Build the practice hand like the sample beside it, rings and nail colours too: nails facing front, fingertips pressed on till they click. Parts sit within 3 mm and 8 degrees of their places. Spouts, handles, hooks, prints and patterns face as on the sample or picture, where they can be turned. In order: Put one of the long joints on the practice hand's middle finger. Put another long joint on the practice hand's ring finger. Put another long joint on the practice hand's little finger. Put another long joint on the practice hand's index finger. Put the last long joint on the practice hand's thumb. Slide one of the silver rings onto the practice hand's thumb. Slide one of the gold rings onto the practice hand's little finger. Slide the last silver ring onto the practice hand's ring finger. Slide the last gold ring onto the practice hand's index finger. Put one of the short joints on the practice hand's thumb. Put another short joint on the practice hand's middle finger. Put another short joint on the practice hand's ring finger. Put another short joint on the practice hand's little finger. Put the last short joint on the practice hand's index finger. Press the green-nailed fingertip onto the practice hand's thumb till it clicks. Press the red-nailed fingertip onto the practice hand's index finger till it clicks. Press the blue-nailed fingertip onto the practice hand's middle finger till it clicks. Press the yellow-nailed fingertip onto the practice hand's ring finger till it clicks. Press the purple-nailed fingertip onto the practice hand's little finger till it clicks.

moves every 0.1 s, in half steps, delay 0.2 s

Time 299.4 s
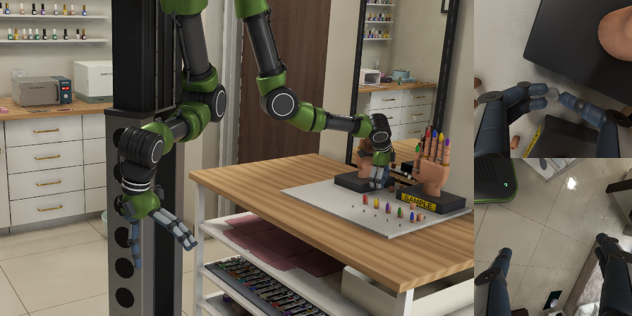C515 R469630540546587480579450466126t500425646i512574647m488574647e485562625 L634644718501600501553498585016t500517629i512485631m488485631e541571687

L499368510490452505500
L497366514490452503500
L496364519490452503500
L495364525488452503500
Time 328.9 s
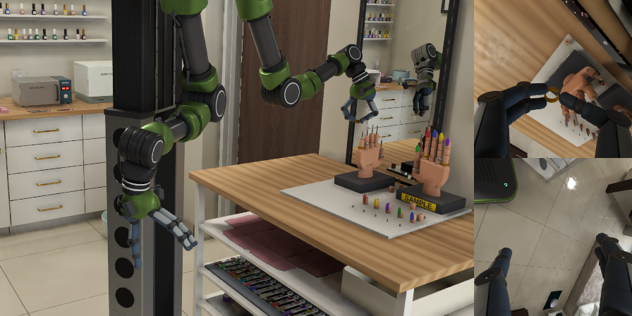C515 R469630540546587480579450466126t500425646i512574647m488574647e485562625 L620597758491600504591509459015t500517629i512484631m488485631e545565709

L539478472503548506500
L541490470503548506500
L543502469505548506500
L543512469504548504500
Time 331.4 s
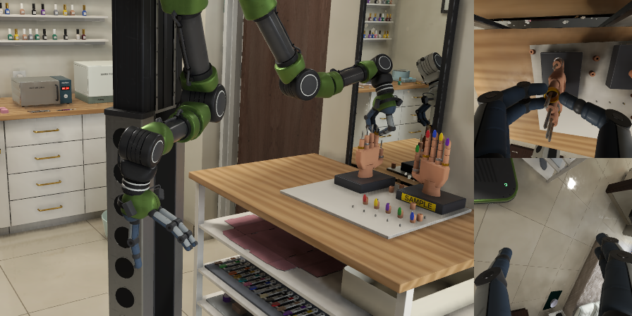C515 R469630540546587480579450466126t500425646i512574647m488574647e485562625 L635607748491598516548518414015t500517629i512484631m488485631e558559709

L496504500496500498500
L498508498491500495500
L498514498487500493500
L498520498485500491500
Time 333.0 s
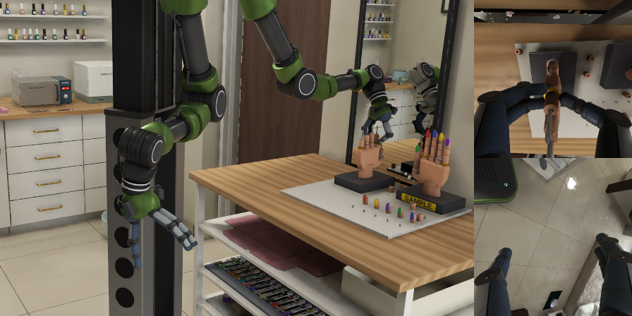C515 R469630540546587480579450466126t500425646i512574647m488574647e485562625 L635615748499600502549502413016t500517630i512484631m488484631e556559712

Lt500503500i500497500m500497500
Lt500504500i500495500m500496500
Lt500508500i500492500m500492500
hold
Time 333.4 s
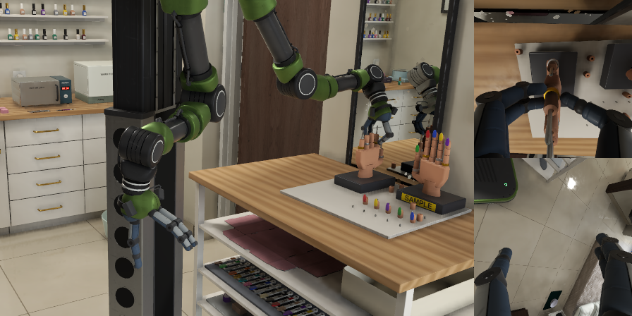C515 R469630540546587480579450466126t500425646i512574647m488574647e485562625 L635615748499600502549502413021t500520630i512482631m488482631e556559712

Lm500495499
hold
hold
hold
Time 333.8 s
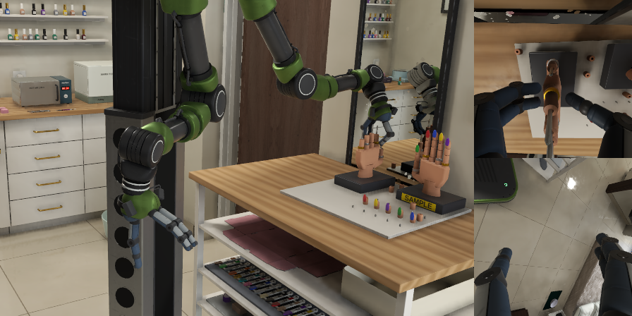C515 R469630540546587480579450466126t500425646i512574647m488574647e485562625 L635615748499600502549502413034t500526630i512475631m488475630e556559712

L498494500
L498486500
L496476498
L496466498
L496456498
L498458498
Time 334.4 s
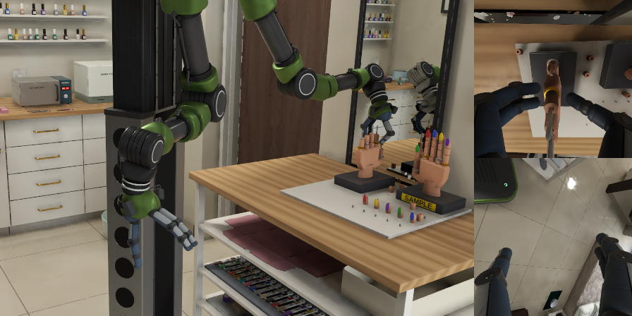C515 R469630540546587480579450466126t500425646i512574647m488574647e485562625 L635613748499600502549502413035t500526630i512475631m488475630e556559712

hold
hold
hold
hold
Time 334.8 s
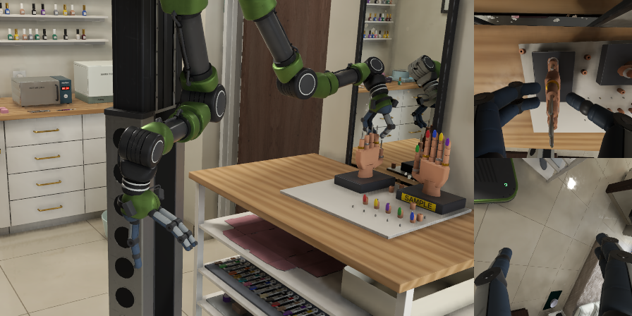C515 R469630540546587480579450466126t500425646i512574647m488574647e485562625 L635608748499600502549503413035t500526630i512475631m488475630e556559712

hold
Lt500502502i500498502m500498502
Lt500513511i500488510m500488511
Lt500530516i500470516m500470516
Lt500540513i500463514m500463514
Lt500533505i500469506m500469506
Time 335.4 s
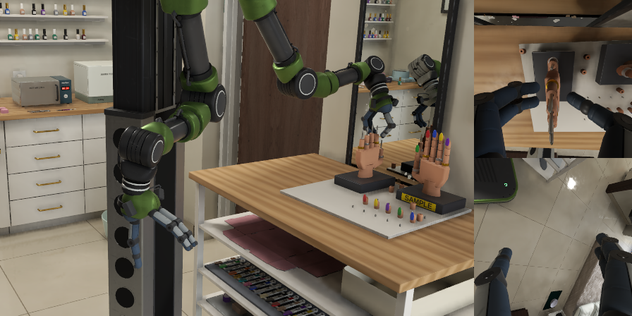C515 R469630540546587480579450466126t500425646i512574647m488574647e485562625 L635608748499600502549502413050t500535637i512467638m488467638e556559712

hold
Lt500508498i500489498m500490498
Lm500494499
Lt500502500i500496499
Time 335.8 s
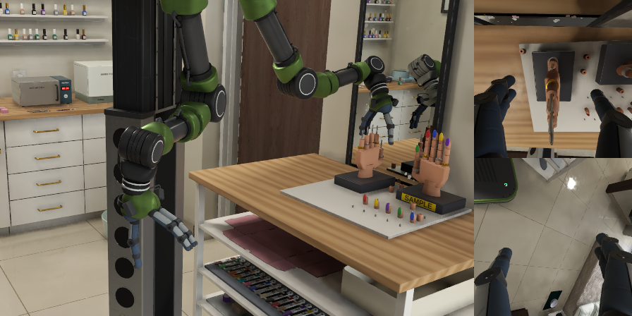C515 R469630540546587480579450466126t500425646i512574647m488574647e485562625 L635608748499600502549502413125t500573646i512431648m488431648e556559712

L496488498502500500500t500491500i500509500m500509500
L496472496504502502500t500487500i500512500m500512500
L494448481506504503500i500511500m500511500
L491424457511504507500t500489499i500510499m500510499
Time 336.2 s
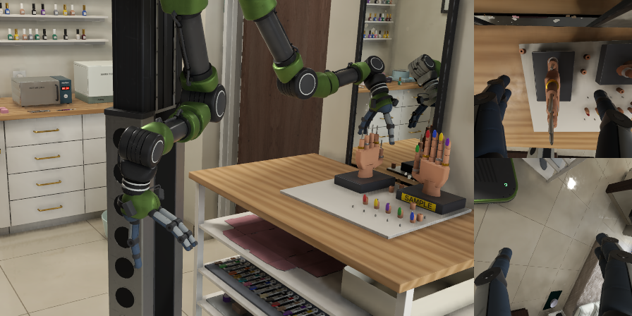C515 R469630540546587480579450466126t500425646i512574647m488574647e485562625 L635607748499600503549503413120t500569646i512432647m488432647e556559712

L490418425513506507500t500488500i500511500m500511500
L487428393513506507500t500488500i500511500m500511500
L489454370511506507500t500487500i500512500m500512500
L493484358509506505500t500488500i500511500m500511500
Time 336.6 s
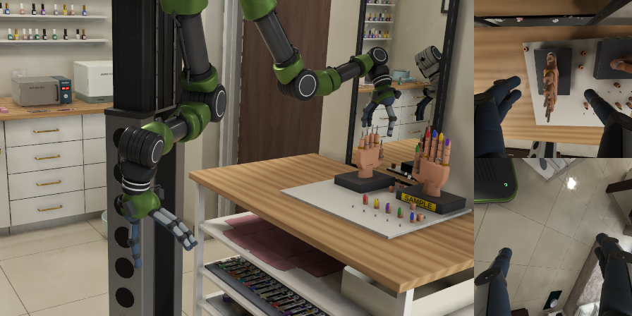C515 R469630540546587480579450466126t500425646i512574647m488574647e485562625 L634597741496600508546509412091t500554645i512446647m488446647e556561707

L501514355506506503500t500488500i500512500m500511500
L507538358t500488500i500512500m500512500
L516558366502504502500t500488500i500512500m500512500
L521574375500504500500t500495500i500506500m500511500
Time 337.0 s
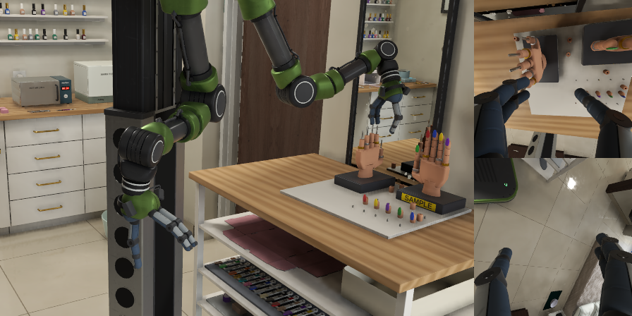C515 R469630540546587480580450466126t500425646i512574647m488574647e485562625 L634595717494599514543515411059t500538645i512462647m488461647e553565697

L530586384t500496500i500505500m500505500
L535598396498504498500t500497499
L541606407t500489497i500509498m500507498
L546612419498504498500t500497499i500503499m500503499
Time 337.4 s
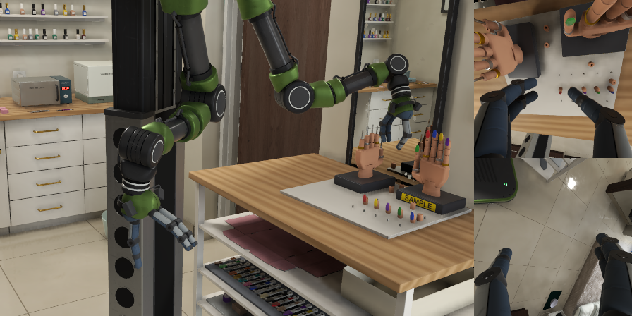C515 R469630540546587480579450466126t500425646i512574647m488574647e485562625 L639608698493599514541516410044t500531645i512469647m488470647e552566690

L551616432496504498500t500502501m500501500
L553618444i500498501m500498501
L548606459496502496500
L538586474
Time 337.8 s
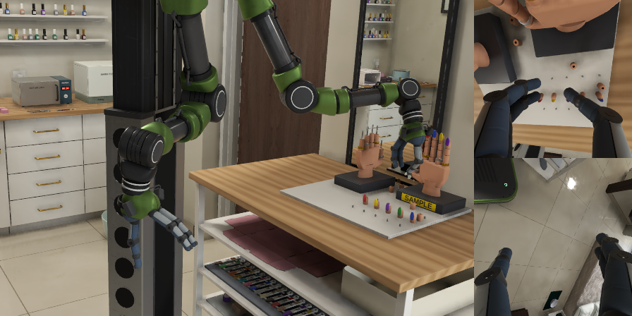C515 R469630540546587480579450466126t500425646i512574647m488574647e485562625 L646624687493599513539515409038t500528645i512473646m488473646e558563687

L523558486495500494500
L512530495498500496500
hold
hold
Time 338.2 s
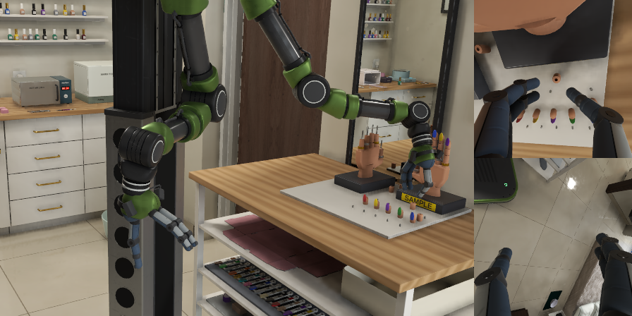C515 R469630540546587480580450466126t500425646i512574647m488574647e486562625 L652638683495599511539512409041t500529645i512471647m488472647e565559686

hold
hold
hold
hold
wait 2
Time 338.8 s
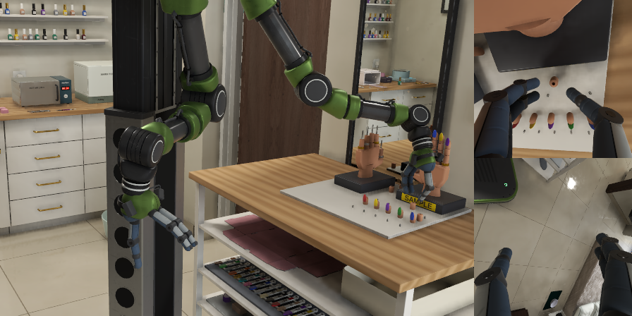C515 R469630540546587480579450466126t500425646i512574647m488574647e485562625 L653639683495599511539512409041t500529645i512471647m488472647e565559686

L496516498t500495500i500505500m500505500
L496532498
L496542498498500500500t500495500i500505500m500505500
L498540500t500495500i500505500m500505500
L498532500t500495500i500505500m500505500
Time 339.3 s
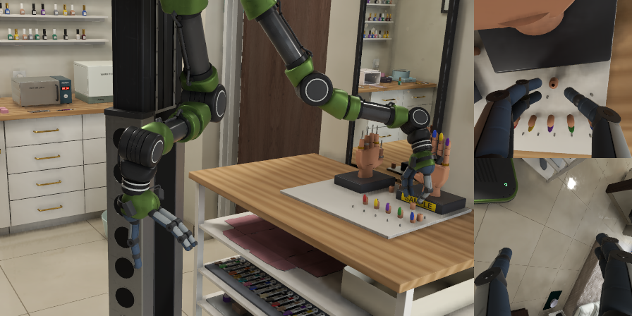C515 R469630540546587480579450466126t500425646i512574647m488574647e485562625 L653643683495599510539512409031t500524645i512476647m488477647e566558686

L496522500t500495500i500505500m500505500
Lt500495500i500505500m500505500
Lt500495500i500505500m500505500
Lt500495500i500505500m500505500
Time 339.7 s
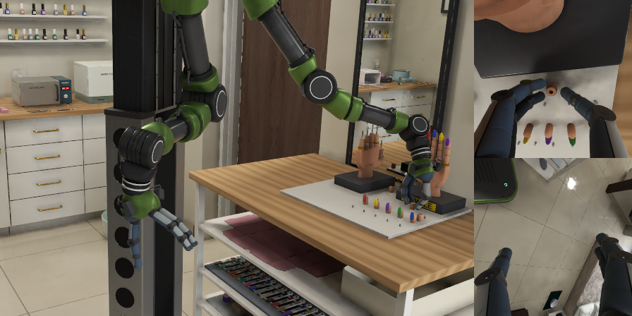C515 R469630540546587480579450466126t500425646i512574647m488574647e486562625 L652647683495599510539511408019t500518645i512482647m488483647e568557687

Lt500495500i500505500m500505500
Lt500495500i500505500m500505500
L498496498t500495500i500505500m500505500
L498490498t500501500i500501500m500506500
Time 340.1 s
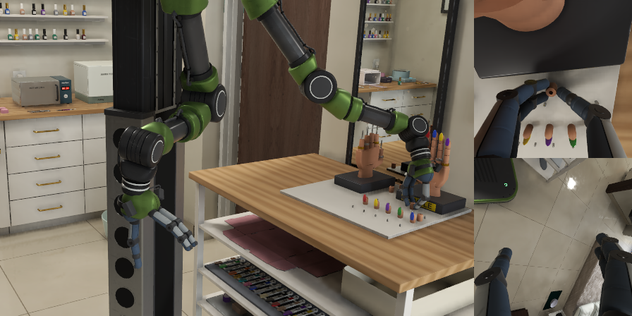C515 R469630540546587480579450466126t500425646i512574647m488574647e486562625 L652647683495599510539511408009t500513646i512487647m488488647e568557687

L498480498t500497499i500503499m500503499
L496462500t500490496i500508497m500506497
L490442503t500486494i500509496m500507496
L479416512t500488494
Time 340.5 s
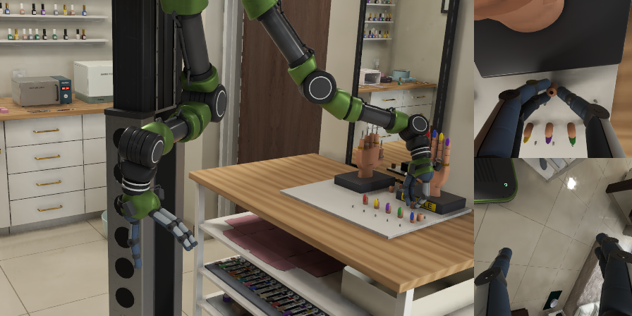C515 R469630540546587480580450466126t500425646i512574647m488574647e485562625 L652644683495599510539511408006t500512645i512488647m488490647e567558687

L464398524502500500500t500489495i500510496m500509496
L456384539t500488495i500511496m500510496
L449380550t500487494i500513495m500512495
L450380561t500485493i500514494m500513494
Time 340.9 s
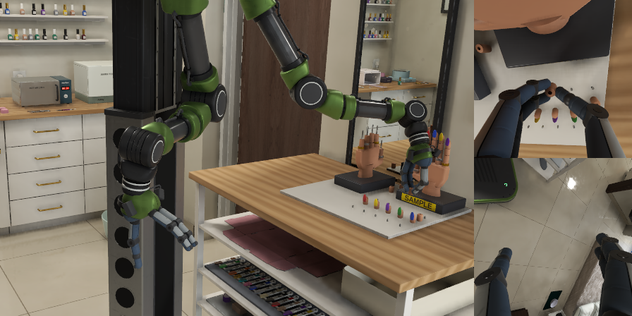C515 R469630540546587480580450466126t500425646i512574647m488574647e486562625 L649631686496599510539511408005t500511645i512488647m488490646e559563687

L451386571502500502500
L456390581m500512495
L461396590
L468404600
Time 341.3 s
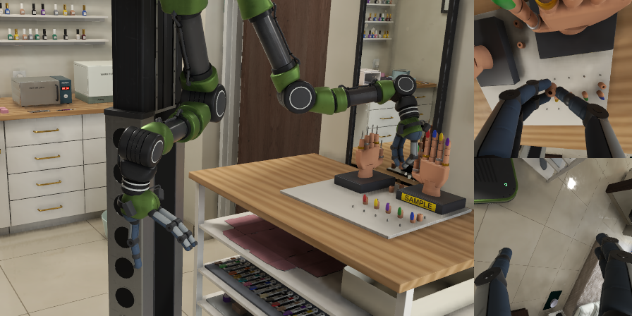C515 R469630540546587480579450466126t500425646i512574647m488574647e485562625 L641613696496599511539512409004t500511645i512489647m488490646e552566690

L473410607
L480420615502500502500
L488428622
L497440627
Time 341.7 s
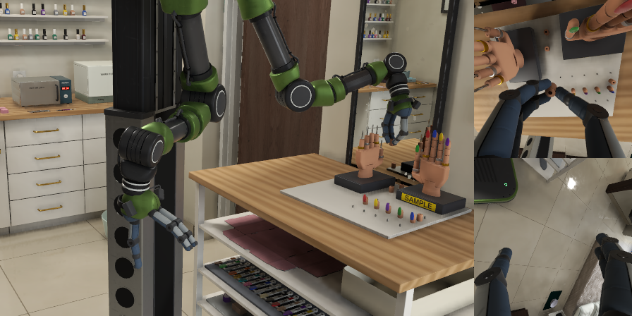C515 R469630540546587480579450466126t500425646i512574647m488574647e485562625 L637597715496599512539512409004t500511645i512489647m488490646e554565696

L506454632
L514474635
L520494635500500500500
L523524620498500500500
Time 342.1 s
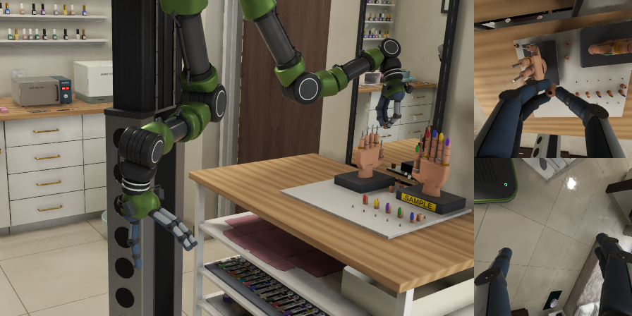C515 R469630540546587480579450466126t500425646i512574647m488574647e485562625 L638591736495599512539513409004t500511645i512489647m488490646e560559705

L520548600498500498500
L515558567
L508554537
L502536516500500498500
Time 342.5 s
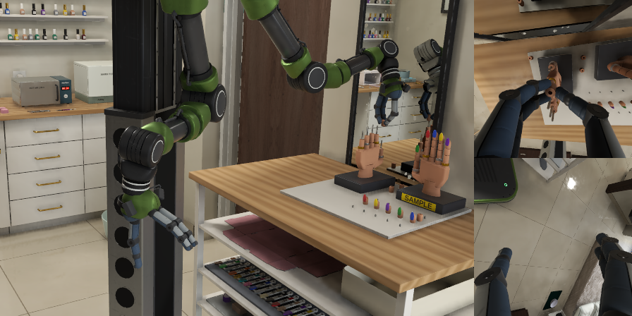C515 R469630540546587480579450466126t500425646i512574647m488574647e485562625 L641598751495599510539511408004t500511645i512489647m488490646e565552715

L498518504
hold
hold
hold
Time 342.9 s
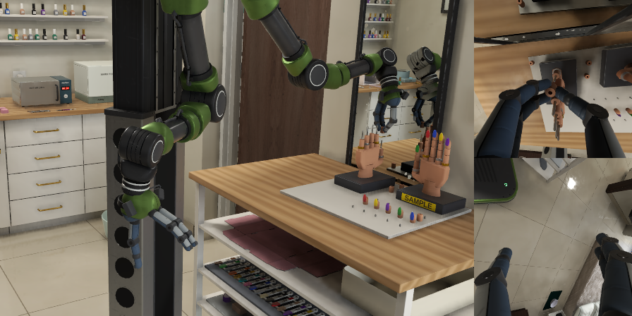C515 R469630540546587480579450466126t500425646i512574647m488574647e485562625 L641602752496599510539511408004t500511645i512489647m488490646e565552716

hold
L498506498
L498514496502500500500
L498524496
L498528496
L498530496
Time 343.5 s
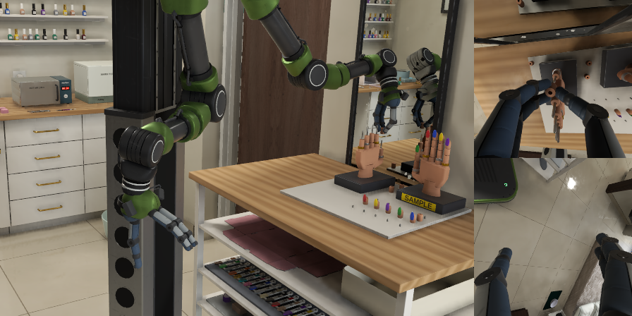C515 R469630540546587480579450466126t500425646i512574647m488574647e485562625 L641603752496599510539511408004t500511645i512489647m488490646e565552715

L496528498
L496530498
L496532498
L496532498
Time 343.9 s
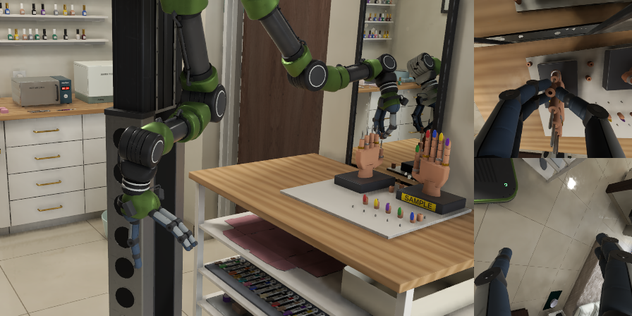C515 R469630540546587480579450466126t500425646i512574647m488574647e485562625 L642608752496599511539512408004t500511645i512489647m488490646e564552715

L498530498
L498524498
L498518498
L498510498
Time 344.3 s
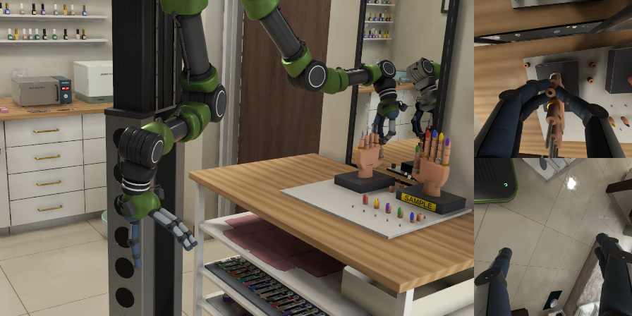C515 R469630540546587480579450466126t500425646i512574647m488574647e485562625 L641613752495599511539512408004t500511645i512489647m488490646e564552715

Lt500486494i500514494
hold
hold
Lt500489496i500511496m500509497
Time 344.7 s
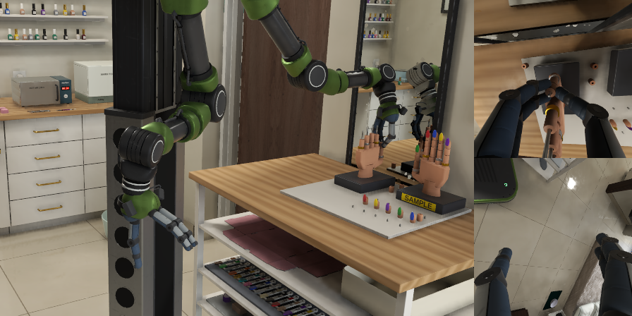C515 R469630540546587480579450466126t500425646i512574647m488574647e485562625 L642615752496599511539512409004t500511645i512489647m488490646e564552715

L498498500t500496499i500504499m500503499
Lt500501500i500499500m500499500
Lt500502500i500498500m500498500
Lt500503499i500497499m500497499
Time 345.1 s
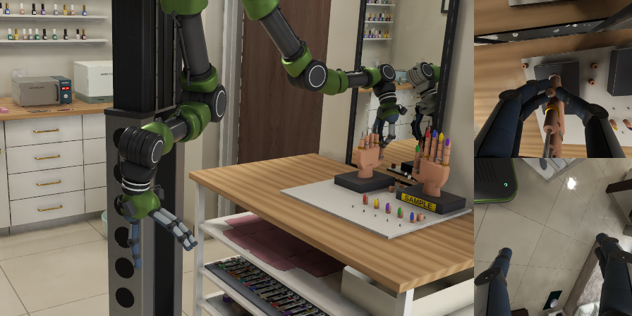C515 R469630540546587480579450466126t500425646i512574647m488574647e485562625 L642615752496599511539512409007t500512645i512488647m488489647e564552715

Lt500504500i500496500m500496500
Lt500513500i500487500m500486500
Lt500515500i500486500m500484500
Lm500488500
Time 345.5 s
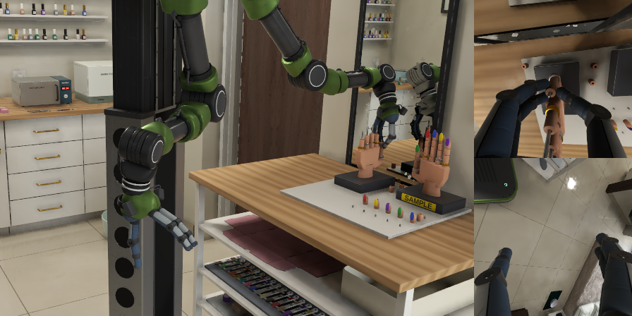C515 R469630540546587480579450466126t500425646i512574647m488574647e485562625 L642615752496599511539512409014t500516645i512484647m488486646e565552715

L496498498t500506500
Li500498500
hold
hold
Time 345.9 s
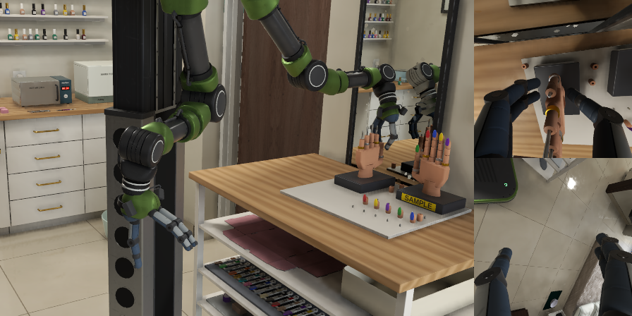C515 R469630540546587480579450466126t500425646i512574647m488574647e485562625 L641615752496599511539512409041t500530645i512472647m488472646e564552715

L498496498
L498490498
L498476498
L498456498502502500500
L495424492504502502500
L494396484508500503500
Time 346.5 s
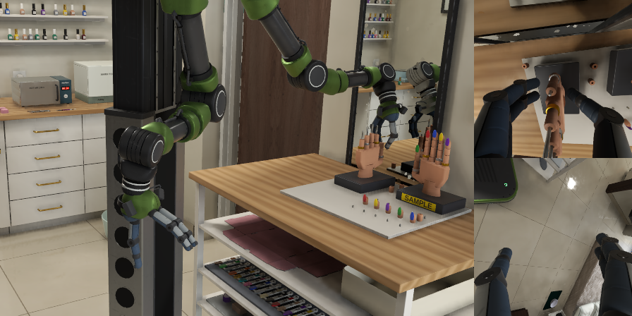C515 R469630540546587480579450466126t500425646i512574647m488574647e485562625 L642613752496599511538512408041t500530645i512472647m488472646e564552715

L493384469508490503500
L493390454508478503500
L494420442504466502500
L496454438502458502500
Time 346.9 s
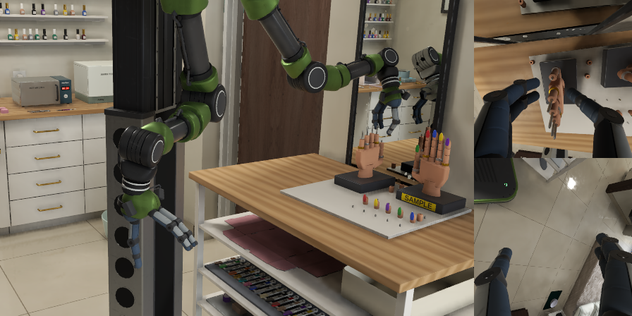C515 R469630540546587480579450466126t500425646i512574647m488574647e485562625 L641595747494599515543517411041t500530645i512472647m488472646e564554712

L498492440498452500500
L502516445498450500500
L505538449496448498500
L507550453498448496500
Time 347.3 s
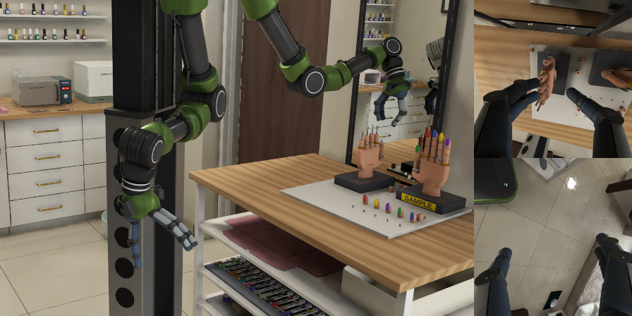C515 R469630540546587480579450466126t500425646i512574647m488574647e485562625 L641593739490599513562517423041t500530645i512472647m488472646e562557707

L508564459498448496500
L508570461498450496500
L508578465498450496500
L509584469498450496500
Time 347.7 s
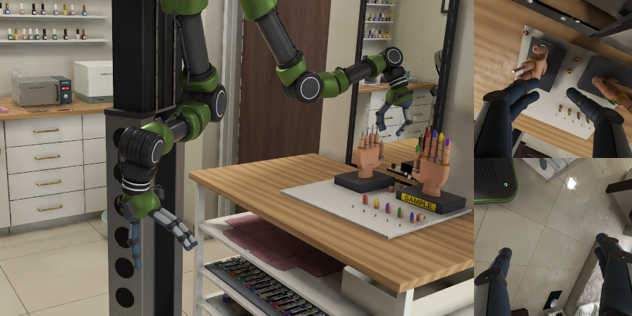C515 R469630540546587480579450466126t500425646i512574647m488574647e485562625 L643603732488599508583515446041t500530645i512472647m488472646e558561702

L511590471500448496500
L512594477500448496500
L510596479500448496500
L510598481500450496500
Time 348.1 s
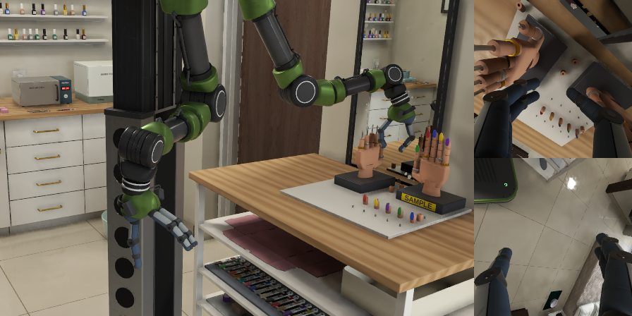C515 R469630540546587480579450466126t500425646i512574647m488574647e485562625 L645616728487599504594513468041t500530645i512472647m488472646e555563699

L509596485500450496500
L507592489502454496500
L503574494502462498500
L500554496502472498500
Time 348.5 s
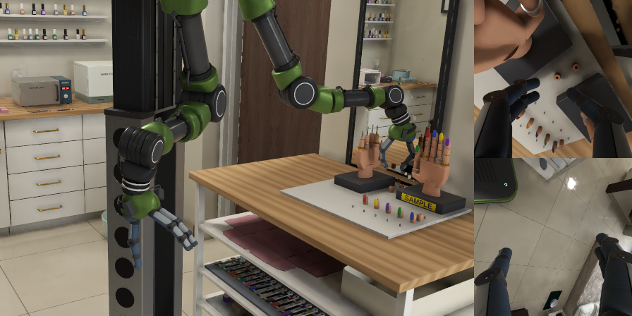C515 R469630540546587480579450466126t500425646i512574647m488574647e485562625 L647631725488599500599512494041t500530645i512472647m488472646e555564697

L500530498500482498500
hold
L498502498
hold
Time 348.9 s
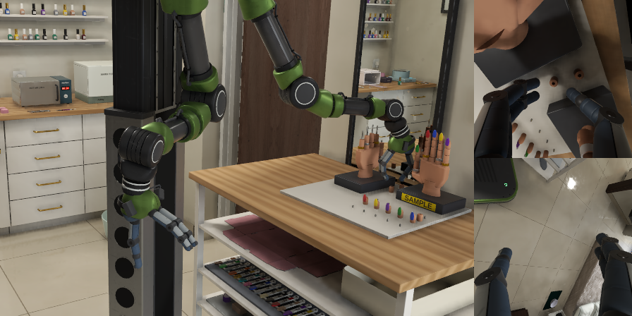C515 R469630540546587480579450466126t500425646i512574647m488574647e485562625 L647639725489599499599511507041t500530645i512472647m488472646e556563697

hold
L498514498t500497500i500504500m500504500
L498532498502500500500t500496500i500505500m500505500
L498542498t500496500i500505500
L496542498t500496500i500505500m500505500
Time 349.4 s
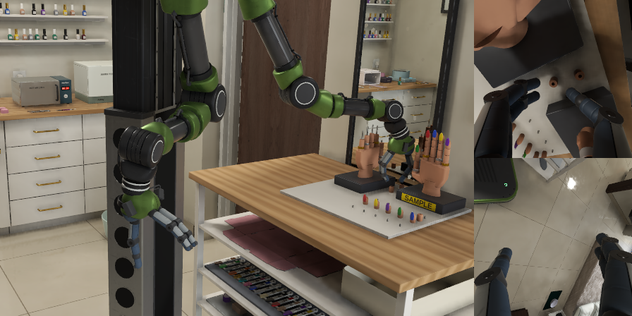C515 R469630540546587480579450466126t500425646i512574647m488574647e485562625 L647640725489599499599511507036t500527645i512474647m488474646e556563697

L496530498t500496500i500505500m500505500
L496520498t500496500i500505500m500505500
Lt500496500i500505500m500505500
L498502500t500496500i500505500m500505500
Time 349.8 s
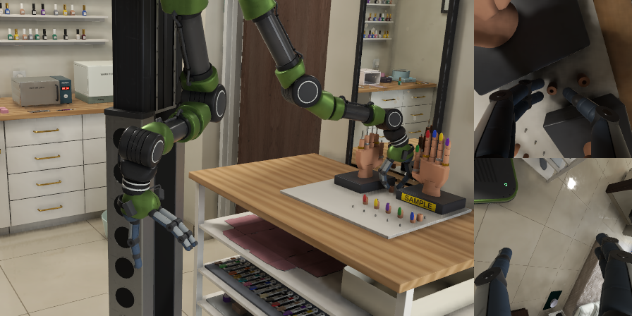C515 R469630540546587480579450466126t500425646i512574647m488574647e485562625 L647646725489599500599511508026t500523645i512480647m488480646e558562697

Lt500496500i500505500m500505500
Lt500496500i500505500m500505500
Lt500496500i500505500m500505500
Lt500496500i500505500m500505500
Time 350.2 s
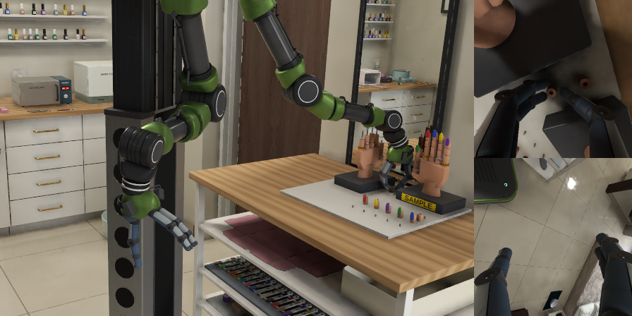C515 R469630540546587480579450466126t500425646i512574647m488574647e485562625 L647647725489599500599511507014t500517645i512486647m488486647e558562697

L498490498t500496500i500505500m500505500
L498480498t500501500i500502500m500505500
L498460498500506498500t500499500m500501500
L498442500500512496500t500493498i500505498m500504498
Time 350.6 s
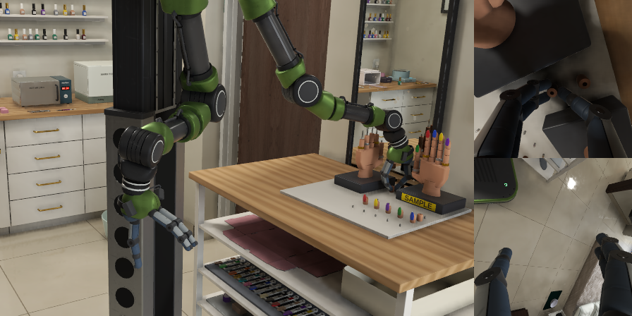C515 R469630540546587480579450466126t500425646i512574647m488574647e485562625 L647646725489599500599511507009t500516646i512489647m488490647e558562697

L500414504499522494500t500487495i500509496m500507496
L501390506499532494500t500489495
L503370514500538496500t500490495i500510496m500508496
L500362520500544498500t500489495m500510496
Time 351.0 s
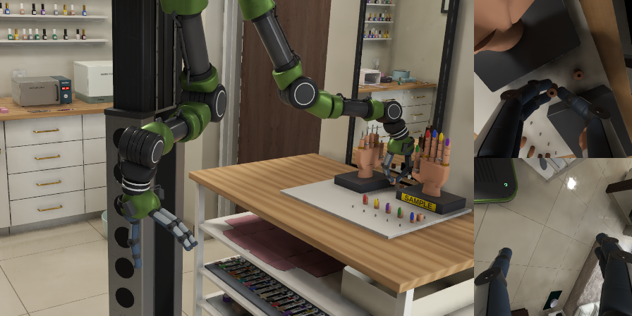C515 R469630540546587480579450466126t500425646i512574647m488574647e485562625 L648635725491600500600509498005t500513645i512490647m488491646e554564697

L495362529500546502500t500488495i500512495m500511496
L487364533500546504500t500486494i500513494m500512495
L476368541503546508500
L465374546503546510500
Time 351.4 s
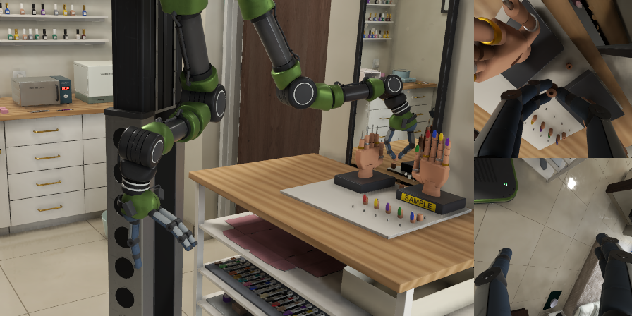C515 R469630540546587480579450466126t500425646i512574647m488574647e485562625 L647614729492600503596508475005t500513644i512491646m488491646e555563699

L449384552503548510500i500512495
L435392555503548508500
L425410554503546506500
L423426548500544502500
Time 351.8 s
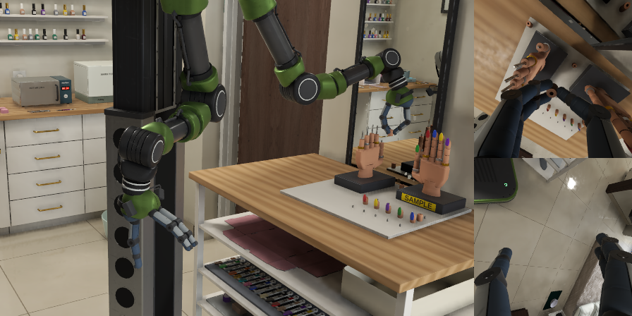C515 R469630540546587480579450466126t500425646i512574647m488574647e485562625 L640593738489599508585513448005t500513644i512491646m488491646e557561704

L439452536498534500500
L458472522496524496500
hold
L490494503498506498500
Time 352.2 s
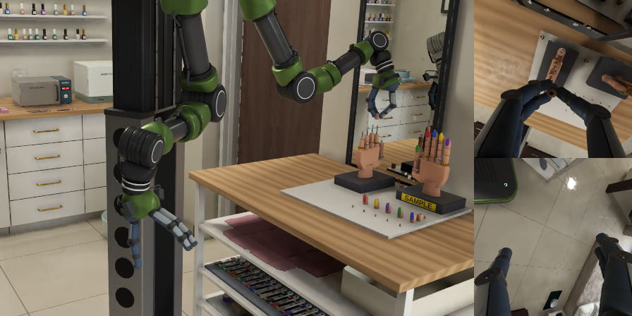C515 R469630540546587480579450466126t500425646i512574647m488574647e485562625 L631586743491599509575513435005t500513644i512491646m488491646e555561708

hold
hold
hold
L496508500
L494518501
